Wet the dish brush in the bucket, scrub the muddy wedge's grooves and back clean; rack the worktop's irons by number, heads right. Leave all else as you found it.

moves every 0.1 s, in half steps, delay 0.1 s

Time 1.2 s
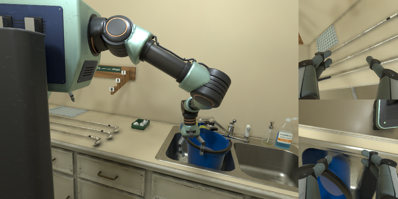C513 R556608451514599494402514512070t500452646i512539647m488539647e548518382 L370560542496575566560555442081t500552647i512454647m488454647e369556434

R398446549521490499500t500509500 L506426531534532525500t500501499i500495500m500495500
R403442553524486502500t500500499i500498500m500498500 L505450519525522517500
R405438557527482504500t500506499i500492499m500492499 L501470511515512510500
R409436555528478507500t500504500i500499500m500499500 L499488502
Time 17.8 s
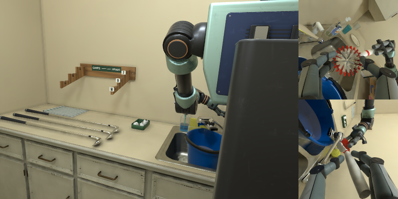C513 R645559487434526571475404512015t500482645i512514647m488514647e659560371 L627569506591535479511431429053t500537645i512464646m488468646e545545444

Rt500504500i500499500m500495500
R497496497t500501500i500499500m500499500
Rt500510496i500492497m500493497
Rt500519491i500484493m500486493
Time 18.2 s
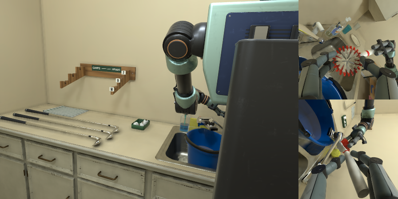C513 R645559487434526571475404512011t500484646i512513647m488512647e659560371 L627569506591535479511431429053t500537645i512464646m488468646e545545444

Rt500519491i500484493m500485493
hold
Ri500485493 Lt500488498i500509499m500509499
Rt500518491i500484493m500486494 Lt500501500i500501500m500501500
Lt500502500i500499500m500499500
Rt500519491m500485494 Lt500502500i500497500m500497500
Ri500483493 Lt500503500i500496500m500496500
Rt500520490i500483492m500485493 Lt500507500i500492500m500489500
Lt500509500i500492500m500489500
